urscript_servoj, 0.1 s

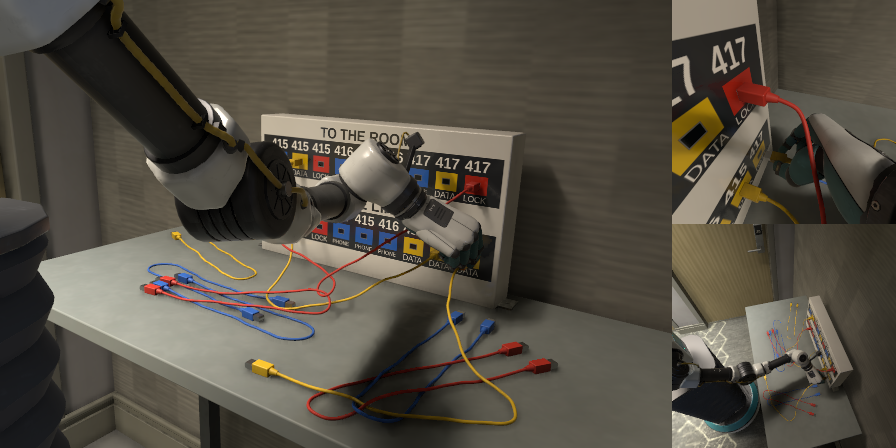R joints 41 13 42 -38 -69 128, 607 -502 938, 52 -23 -82, -40 -92 0, 3, tips 14 34 124, 16 59 125, 7 45 63, -10 43 56, -22 42 51. Torso joints 438. Base. Camera -260 -454 1219, 95 18 -26, 19 -98 3
servoj([0.7140, 0.2294, 0.7405, -0.6709, -1.2000, 2.2356])
rq_move(246)
set_thumb([0.014, 0.034, 0.124])
set_index([0.016, 0.059, 0.125])
set_middle([0.007, 0.045, 0.063])
set_ring([-0.010, 0.043, 0.056])
set_little([-0.022, 0.042, 0.051])
set_torso([0.438])
set_base([0.000, 0.000, 0.0000])

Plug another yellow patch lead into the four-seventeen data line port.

servoj([0.7330, 0.2256, 0.7072, -0.6804, -1.1957, 2.2507])
rq_move(255)
set_thumb([0.015, 0.043, 0.122])
set_index([0.017, 0.051, 0.123])
set_ring([-0.011, 0.043, 0.056])
set_little([-0.021, 0.042, 0.051])
set_base([0.000, 0.000, -0.0001])
